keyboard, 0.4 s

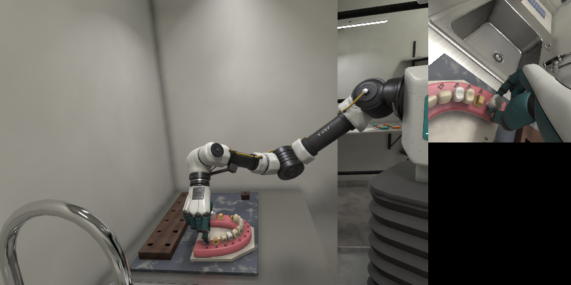R -60 402 678, 0 100 0, -11 0 -99, 11, tips 17 30 124, 16 65 125, 6 45 63, -10 43 56, -22 42 51. Base. Camera 486, -2 19 98, 100 9 0

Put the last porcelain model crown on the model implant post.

> a1 f9 x11 thumb -1 1 0
